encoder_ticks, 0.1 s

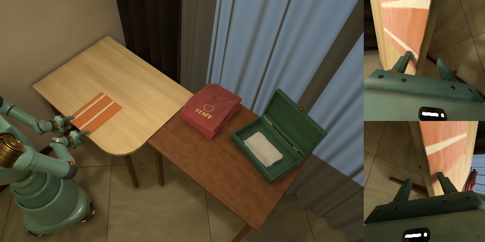R joints 29 22 -88 87 -4 -79 32, 402 -80 -16, 77 0 -64, 64 -1 77, 67. L joints 25 21 -82 86 -8 -76 26, 406 78 -16, 77 -1 -64, -64 0 -77, 68. Torso joints 418. Base. Camera 97 -1120 1615, 41 34 -84, 66 -75 2
2373,2294,1047,3038,1999,1147,2412,67,2330,2286,1117,3032,1963,1185,2345,68,418,0,0,2048

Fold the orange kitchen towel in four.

2360,2298,1047,3052,1992,1135,2416,67,2317,2290,1118,3046,1956,1173,2349,67,418,0,0,2048
